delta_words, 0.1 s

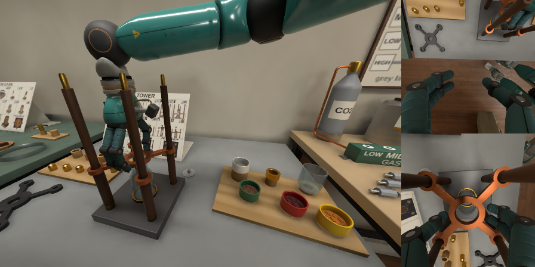R -163 181 287, 2 100 -1, -24 -1 -97, 71, tips 0 -46 145, 12 42 146, -12 42 146. L -329 13 139, -1 100 0, 97 1 -22, 51, tips 0 35 146, 12 -34 147, -12 -33 147. Base. Head -41 23. Camera 1075, 0 39 92, 100 0 0

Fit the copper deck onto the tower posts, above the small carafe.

R right 0 open 6t500498500i500503500m500504500 L right 0 open 1t500500500i500501500m500500500 B500500500
